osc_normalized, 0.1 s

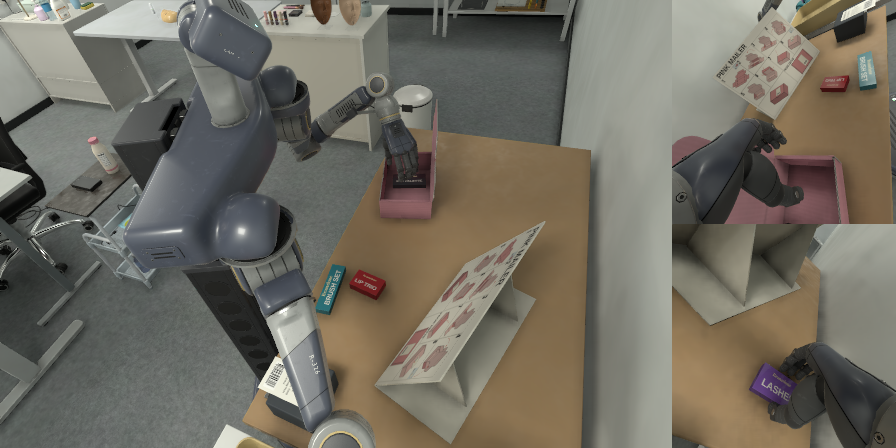R 490 -482 802, 0 0 -100, 46 89 0, 50, tips 15 17 124, 21 80 125, 4 83 125, -13 82 121, -27 82 111. L 342 289 953, 0 0 -100, -34 94 0, 68, tips 15 -5 125, 20 -88 125, 4 -88 125, -12 -88 121, -27 -90 109. Base. Camera 261 -611 1694, -9 69 -72, 99 -1 -13

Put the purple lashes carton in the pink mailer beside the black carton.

[0.001, -0.001, -0.004, 0.000, 0.000, 0.000, -0.09, 0.000, -0.038, 0.002, 0.000, 0.020, 0.003, 0.000, 0.000, 0.000, 0.000, 0.000, 0.000, 0.000, 0.000, 0.000, 0.000, 0.000, 0.000, 0.000, 0.000, 0.000, -0.41, 0.000, 0.000, 0.000, 0.000, 0.000, 0.000, 0.000, 0.000, 0.000, 0.000, 0.000, 0.000, 0.000, 0.000, 0.000, 0.000, 0.000, 0.000]
